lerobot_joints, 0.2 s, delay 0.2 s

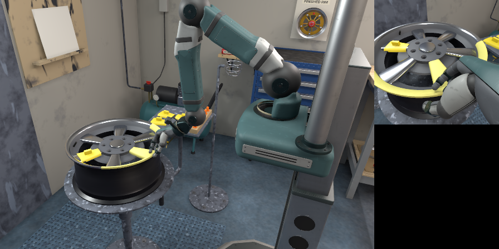R joints -5 51 138 -52 60, 482 71 85, 29 55 -79, 76 -63 -16, 16, tips 15 25 124, 16 67 125, 7 43 74. Torso joints 726. Base. Camera 1 873 698, 34 -82 -46, -92 -40 2
{"j1.pos": -4.6, "j2.pos": 50.7, "j3.pos": 138.0, "j4.pos": -52.2, "j5.pos": 60.1, "grip.pos": 16, "thumb_x.pos": 15.3, "thumb_y.pos": 24.6, "thumb_z.pos": 124.2, "index_x.pos": 16.3, "index_y.pos": 67.2, "index_z.pos": 125.1, "middle_x.pos": 6.7, "middle_y.pos": 43.4, "middle_z.pos": 74.0, "t1.pos": 725.6, "forward.pos": 0.0, "left.pos": 0.0, "turn_left.pos": 0.0}

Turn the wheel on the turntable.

{"j1.pos": -3.0, "j2.pos": 51.3, "j3.pos": 138.3, "j4.pos": -52.6, "j5.pos": 60.4, "grip.pos": 18, "thumb_x.pos": 15.2, "thumb_y.pos": 24.7, "thumb_z.pos": 124.2, "index_x.pos": 14.9, "index_y.pos": 69.4, "index_z.pos": 125.6, "middle_x.pos": 6.6, "middle_y.pos": 43.4, "middle_z.pos": 73.5, "t1.pos": 724.8, "forward.pos": 0.0, "left.pos": 0.0, "turn_left.pos": 0.0}
